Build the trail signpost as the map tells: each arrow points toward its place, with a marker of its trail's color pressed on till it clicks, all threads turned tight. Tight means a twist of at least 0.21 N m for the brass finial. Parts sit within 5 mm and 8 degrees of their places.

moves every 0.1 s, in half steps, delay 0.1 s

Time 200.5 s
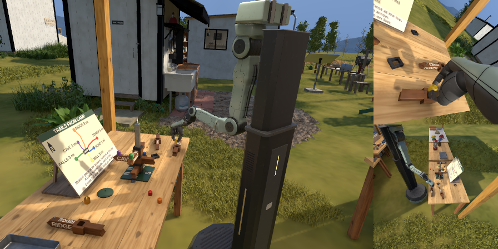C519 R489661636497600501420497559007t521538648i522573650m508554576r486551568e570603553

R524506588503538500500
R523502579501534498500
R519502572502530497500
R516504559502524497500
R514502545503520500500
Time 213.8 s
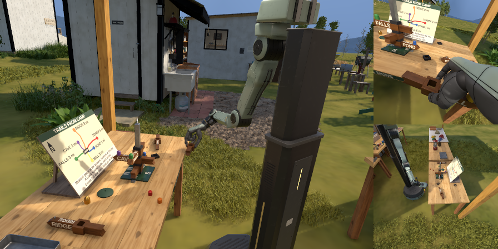C519 R516665621487591461403497525022t519531647i519591649m508554576r486551567e580595560

R455448458500528500500
R450442455500530500500
R449436449499532502500
R449432449499534502500
R448432451499534502500
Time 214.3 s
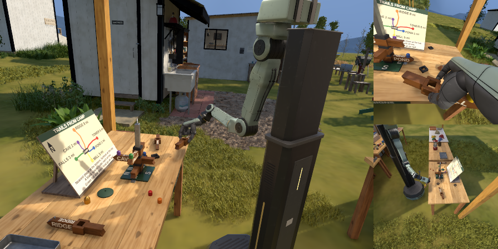C519 R503649609478592466413497550022t519531647i519591649m508554576r486551567e584601540

R446432455499534502500
R446432455499534502500
R446430455499534502500
R446430455500534500500
R445428456500534500500
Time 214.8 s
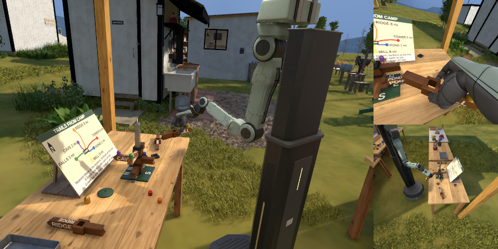C519 R488630596468591476434497575022t519531647i519591649m508554576r486551567e587602530

R445428456499534502500
R445430456499534502500
R446432455499534502500
R445432452498534499500
R447434446498532499500
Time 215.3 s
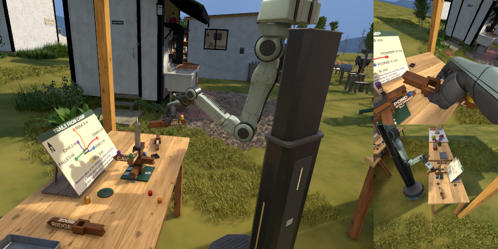C519 R472611584461591488463496593022t519531647i519591649m508554576r486551567e578601531

R447438441500532500500
R447442437500532500500
R449444435498530499500
R455454437498526499500
R461462441498524499500
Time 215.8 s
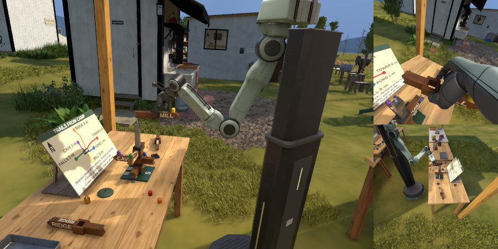C519 R458593568459591501494496600022t519531647i519591649m508554576r486551567e555596529

R470470450498520499500
R476476459501514498500
R483484471501510498500
R490490482498506499500
R496494491
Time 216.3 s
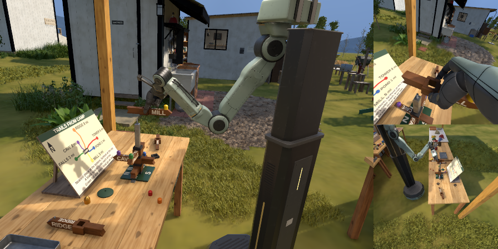C519 R449586555460591508512496599022t519531647i519591649m508554576r486551567e541589522

hold
hold
hold
R500500500t505548478i512438471r500501500
hold
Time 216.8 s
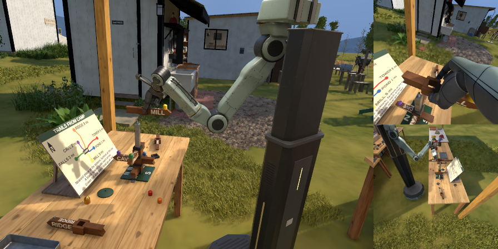C519 R449585554461592508513497599022t519531647i519591649m508554576r486551567e539588522

hold
hold
R484506495
R468514492
R460524489
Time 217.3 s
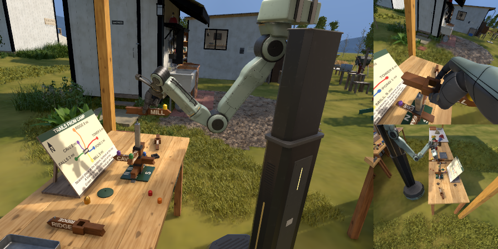C519 R448586553461592508513497599022t518531647i520591649m508554576r486552567e539588521

R462532488
R478538491
R493538496
R500534500
R502530501
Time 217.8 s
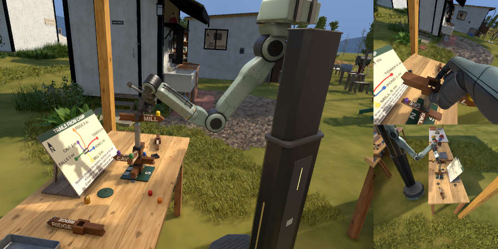C519 R440595551461592508513497599022t518531647i520591649m508554576r486552567e537587520

R502524501
R500516500
R501508498
hold
hold
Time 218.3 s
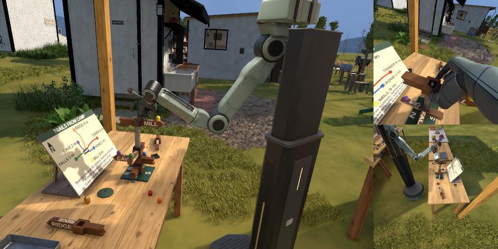C519 R440601551461592508513497599022t518532647i520592649m508554576r486552567e540588521

R501512498
R501528498t507546479
R501546498500500500500
R500558500
R500570500
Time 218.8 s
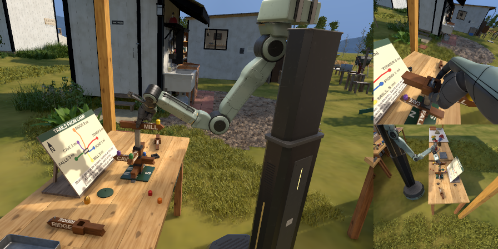C519 R440607551461592508513497599021t518532647i520592649m508554576r486552567e542589521

R501576498
R501572498
R501560498
R501548498
R500536500
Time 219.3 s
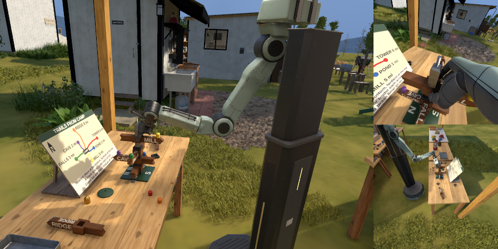C519 R440627551461592508513497599021t518532647i520592649m508554576r486552567e547592521

R500522500
R501512498
hold
R500500500
hold
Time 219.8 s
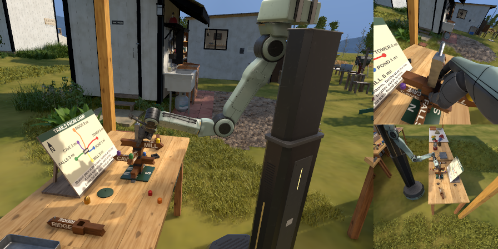C519 R440633551460591508513497599021t518533647i520592649m508554576r486552567e548592521

hold
Rt504525492i505465491
Rt500499500i500499500
R501496498i500501500
Ri500502500
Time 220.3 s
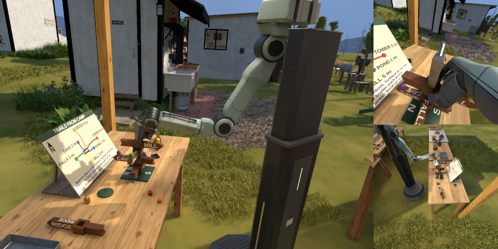C519 R440633551461592508513497599023t519530648i520591649m508554576r486552567e548592521

Rt499501500i500501500
R502496501t500500499
R506484501t500496500i500504500m500500501r500500501
R515472502t500493500i500505500m500499504r500498504
R526458511501496503500t501488501i500506500m500500507r500499506
